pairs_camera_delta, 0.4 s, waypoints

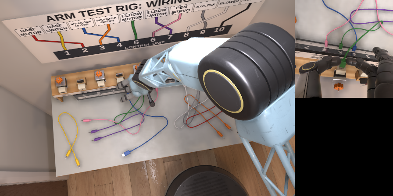R -29 -48 1080, -11 10 99, -94 30 -13, 11, tips 0 -19 157, 30 94 176, 0 16 160, -30 95 177. Base. Camera 1157, 0 -30 -96

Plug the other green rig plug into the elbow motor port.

position x=-3 y=-12 z=+3 rotation rx=+0.0 ry=-0.1 rz=+0.0 grip=-11 thumb thumb_x=+0 thumb_y=+14 thumb_z=-8 index index_x=+0 index_y=+0 index_z=+0 middle middle_x=+0 middle_y=-20 middle_z=-11 ring ring_x=+0 ring_y=+0 ring_z=+0 | base forward=+0 left=+0 turn_left=+0.0
